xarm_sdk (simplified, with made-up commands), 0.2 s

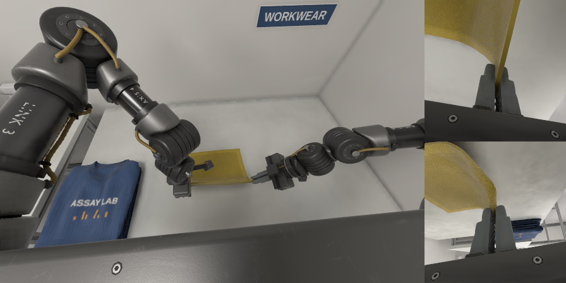R 321 -184 901, 5 65 -76, -100 -1 -7, 4. L 320 70 901, 8 0 -100, -100 0 -8, 4. Base. Head -5 55. Camera 122 -6 1453, 57 -5 -82, -9 -100 0
right.set_servo_cartesian([320.6, -184.0, 900.8, -174.5, 40.3, -85.9])
right.set_gripper_position(31)
left.set_servo_cartesian([319.8, 69.6, 900.8, -175.4, 0.1, -89.7])
left.set_gripper_position(28)
base.move(0.0, 0.0, 0.0)
head.move(-4.9, 55.1)

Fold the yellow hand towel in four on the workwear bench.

right.set_servo_cartesian([329.0, -184.4, 905.2, -176.9, 39.8, -87.4])
right.set_gripper_position(0)
left.set_servo_cartesian([325.9, 70.4, 903.7, -177.5, -0.2, -89.2])
left.set_gripper_position(37)
base.move(0.2, 0.0, 0.0)
head.move(-4.8, 55.0)
